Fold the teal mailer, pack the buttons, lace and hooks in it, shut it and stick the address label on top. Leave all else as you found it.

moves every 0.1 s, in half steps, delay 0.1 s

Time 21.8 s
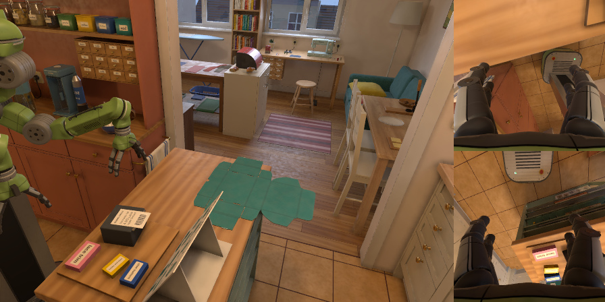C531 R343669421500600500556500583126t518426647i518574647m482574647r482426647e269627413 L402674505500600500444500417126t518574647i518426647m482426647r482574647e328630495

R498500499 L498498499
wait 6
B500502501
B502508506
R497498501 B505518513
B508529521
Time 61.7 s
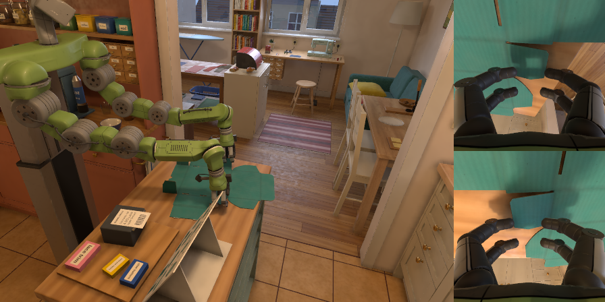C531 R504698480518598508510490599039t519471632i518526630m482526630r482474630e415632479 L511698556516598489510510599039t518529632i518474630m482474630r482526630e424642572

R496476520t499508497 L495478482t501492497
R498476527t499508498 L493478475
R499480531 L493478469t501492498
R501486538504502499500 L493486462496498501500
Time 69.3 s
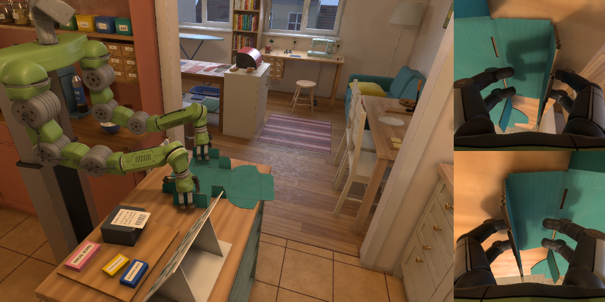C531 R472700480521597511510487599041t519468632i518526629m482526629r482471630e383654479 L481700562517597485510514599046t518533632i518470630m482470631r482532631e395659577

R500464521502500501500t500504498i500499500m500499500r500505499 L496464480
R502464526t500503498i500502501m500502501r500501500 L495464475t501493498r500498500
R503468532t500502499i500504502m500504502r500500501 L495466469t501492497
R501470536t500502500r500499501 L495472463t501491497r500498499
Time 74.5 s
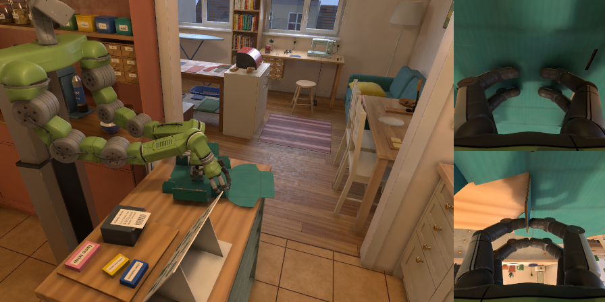C531 R506690489549587496509500600000t519490632i518507632m482506631r482493631e400648487 L476705527507600496509503600028t518522629i518478630m482478630r482523631e402655560

R468492503501500504500t499515487i500477480m500478481r500522481
R463496503r500521483e492500500 Lt500502505e497516501
R461498505501500504500t500515489i500476481m500477483r500522484
R456500505501500504500 Li500499502
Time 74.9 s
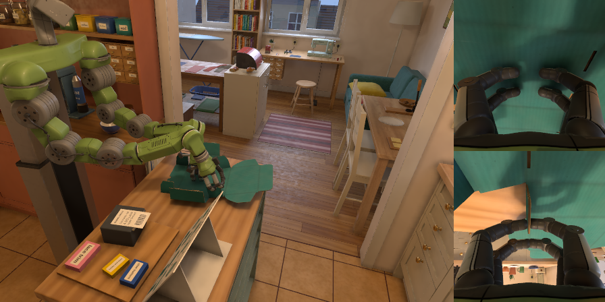C531 R499688490547588496509500600000t517492630i518506631m482505629r482495629e396649487 L475705527506600496509503600027t519521629i518478630m482478630r482523631e402655560

R456508505500500506500
R460512507500498506500 Lt500504505i500498502
R462518509500498506500
R464524510500500506500 Lt499504505
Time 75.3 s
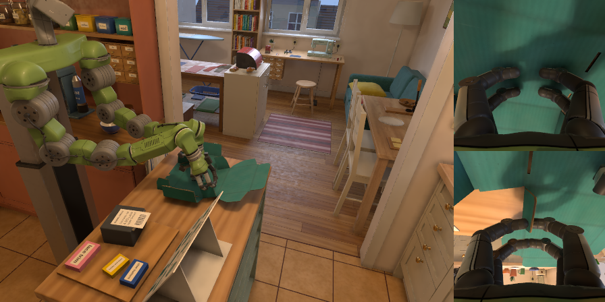C531 R491688490545589496509500600000t519492630i518506632m482505630r482494629e390652487 L475705527506600497509503600027t519521630i518479630m482478630r482523631e402655560

R468530509502500507500 Lt499504505i500497502
R471536506502498507500 L498514499
L498492499i500497502
L497466501499500497500t500505505i500497502
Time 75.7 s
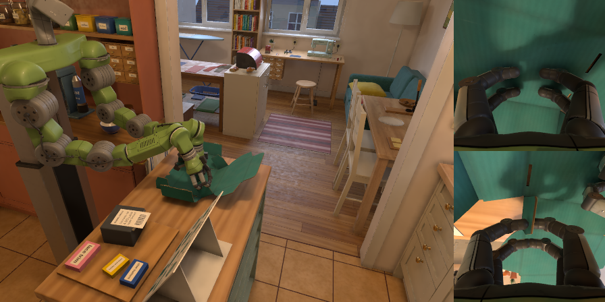C531 R486689491543590496510500600000t519492628i518507631m482505630r482494629e386653487 L475705527506600496509503600028t518522631i518477631m482478630r482523631e402655560

L492434506501500490500i500500499
L479412512504500480500t501498498
R493504502 L466414529504500474500t500497496i500502498
L458426548504500472500t500497496
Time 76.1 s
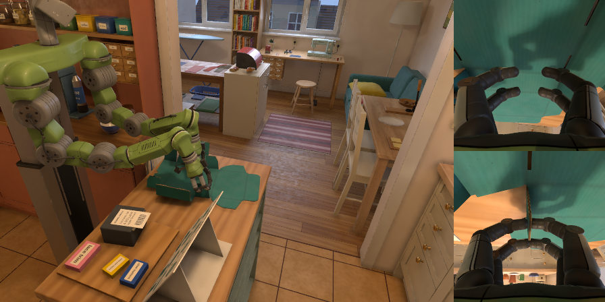C531 R486692491541591496509500600000t519492629i518506631m482505630r482494629e385654487 L473691529516599498510501600032t518525634i518477631m482478630r482523631e398654561

L455450566506500473500
L455472578506500473500
L461496578505500476500
L468512563505500483500
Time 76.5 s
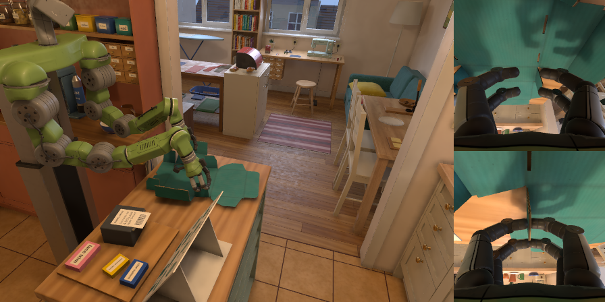C531 R485692491542591496509500600000t519492629i518506631m482505630r482494629e385655487 L464681544537593501509496599029t518523631i518477630m482478630r482523631e382660568

R498504499 L481514536504500489500
L492506512
hold
L498498499
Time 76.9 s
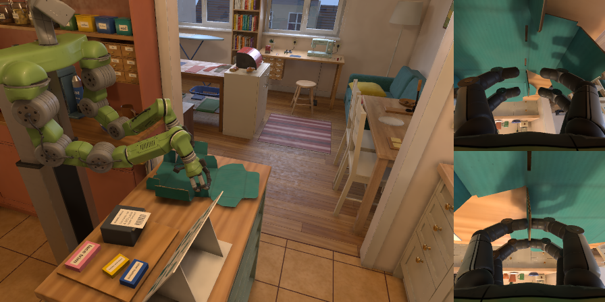C531 R485692491542591496509500600000t519492629i518506631m482505630r482494629e385655487 L461683550543590502509493599029t518523631i518478630m482478630r482523631e372666573

hold
R474500504499504497500
R430496510499508496500
R415498511499510496500
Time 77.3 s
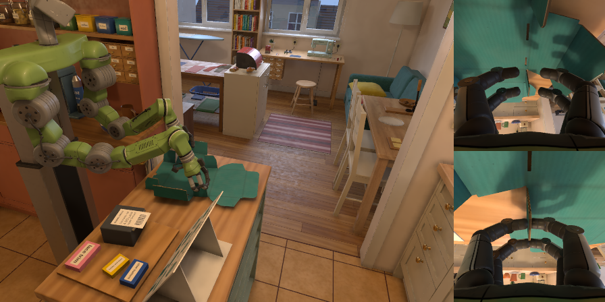C531 R482692492543590495511500599000t519492629i518506631m482505630r482494629e383655487 L462683550543590502509493599029t518523631i518478630m482478630r482523631e372666573

R436504510500506500500
R463510505
R474516502501500504500
R482518503
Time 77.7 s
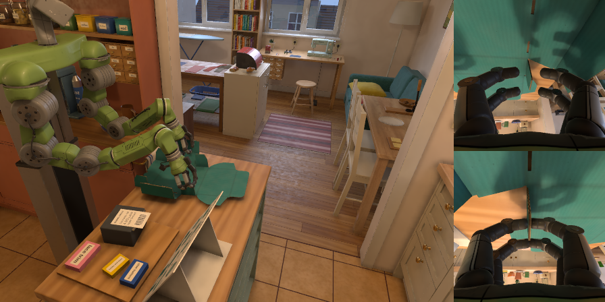C531 R470692493543590494515500599000t519492629i518506631m482505630r482494629e371659487 L461683550543590502509493599029t518523631i518478630m482478630r482523631e373665573

R489516501
hold
hold
hold
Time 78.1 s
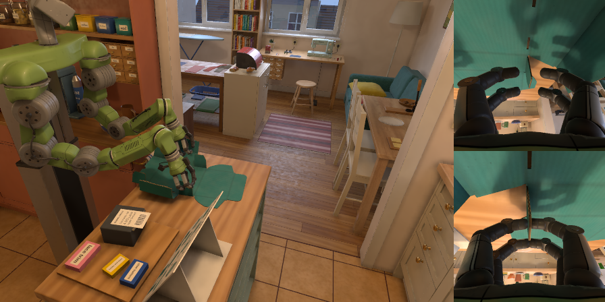C531 R469693494542591494515500599000t519492629i518506631m482505630r482494629e370660487 L461683550543590502509493599029t518523631i518478630m482478630r482523631e373666573

R496506501t500508495i500486491m500488492r500513492 L504500501502502513500i500502499m500502499r500498499e532492491
R496502501t500500499i500499500m500499500r500501500 L511502504504506526500t500497498i500505498m500506498r500494497
Rt500499500i500501500m500501500r500499500 L518500503505508531500t500499499i500501499m500502499r500498499
Rt500498500i500502500m500501500 L515500505504508528500t500496498i500505498m500505498r500495498
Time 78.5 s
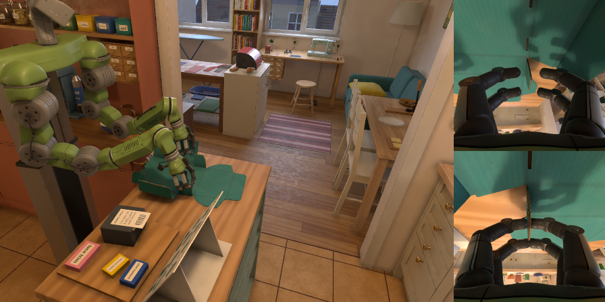C531 R468692494542591494515500599000t519492629i518506631m482506631r482494630e370660487 L463684551531595503513492599025t518521630i518480629m482481629r482520629e378663572

Rt500498500i500502500m500501499r500498499 L511500504504506528500t500500501i500498501m500498501r500502501
R498500499t500497500i500503500m500502499r500498499e504512501 L507504504504506528500e544444493
R507498498497502495500t500491501i500510500m500510500r500491500e506516502 L504514501505504525500i500497502m500497502r500503502e535452494
R516498495497506489500t500488502i500513500m500514501r500488501 L502526501504500522500e531468495
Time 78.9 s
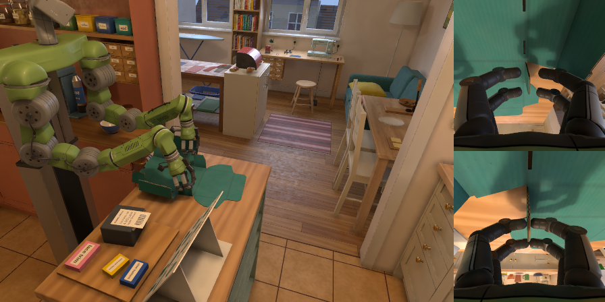C531 R468693493542591494515500599005t519489629i518509631m482508630r482491629e369661487 L465685552511599505519493598025t518521630i518480630m482480630r482520630e389652570

R518500495498508487500t499492502m500512501r500489501e498506499 L500532500504498520500e527476494
R518498495499506489500e504510501 L498530499504498516500e523480494
R511498497500504494500i500502499e506510502 L496518499501500509500e514488496
Re504504501 L498504499e507496498
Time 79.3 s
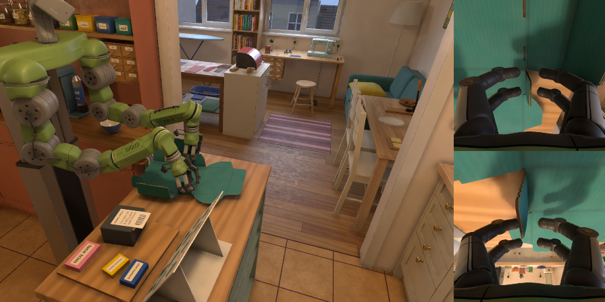C531 R473693492548587490519500598026t518479631i518521631m482520631r482480630e370663487 L465691552496600508519493598026t518521631i518479631m482479631r482521631e394646568

L498498499500500500500
hold
hold
R492496500499500497500t500504500i500498500m500497500r500503500 L492500500t500496500i500503500m500503500r500497500
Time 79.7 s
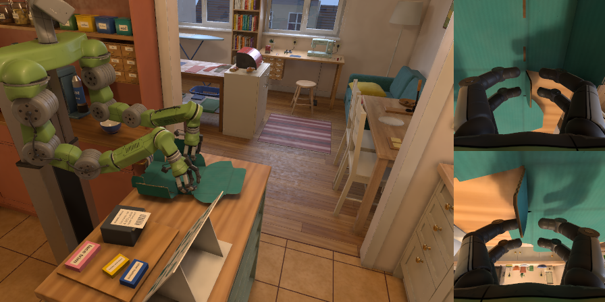C531 R473693492549587490520500598026t518479631i518521630m482521631r482479630e370663487 L465691552496600508520493598026t518521631i518479631m482479631r482521631e395645568

R487492500t500506499i500495500m500495499r500505500 L485498500t500494500i500505500m500505500r500495500
R483490501 L481498500m500505500r500495500
R483490501501498498500t500504500i500495500m500495500r500505500 L483496501t500496500i500505500m500505500r500495500
Ri500495500m500495500r500505500 L489498501i500505500m500505500r500495500
